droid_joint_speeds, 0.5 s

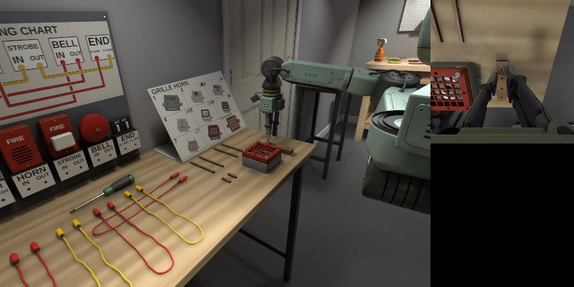R joints 72 101 -80 98 -78 98 16, 699 -189 70, 0 0 -100, 20 -98 0, 17. Torso joints 615. Base. Camera 131 483 449, 73 -52 -44, -60 -80 -6

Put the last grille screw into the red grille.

[0.01, -0.02, -0.02, 0.02, -0.02, -0.02, 0.01, 0.86, 0.000, 0.000, 0.000, 0.000]
